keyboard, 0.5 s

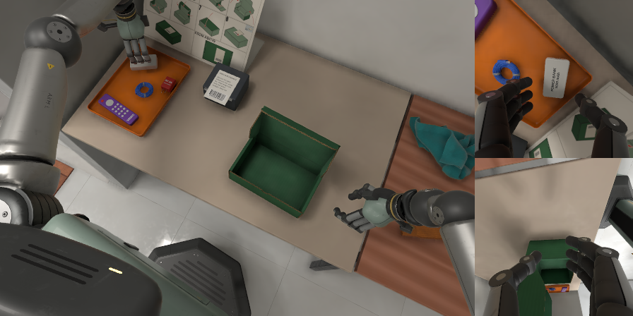R 315 817 181, -35 91 21, -50 1 -87, 38, tips 0 -29 145, 23 27 146, 0 27 146, -23 27 147. L -306 858 721, 1 100 -1, -14 1 99, 68, tips 0 44 145, 23 -43 147, 0 -42 147, -23 -42 146. Base. Camera 942, 2 93 36, 100 -2 0

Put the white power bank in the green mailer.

L> a4 f40 s2 e2
